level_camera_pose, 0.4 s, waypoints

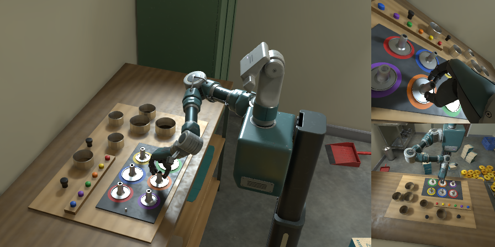R -57 1078 1185, -7 100 1, -86 -6 51, 27, tips 16 23 124, 25 66 126, 6 65 125, -10 42 57, -22 41 52. Base. Camera 1135, 2 58 82, 100 -4 0
R486769546493600501414494551027t500500500i500500500m500500500r500500500l500500500 B500500500

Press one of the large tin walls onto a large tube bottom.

R486760558494600500418495557080t500472500i499528499m500530500r500499508l500499506
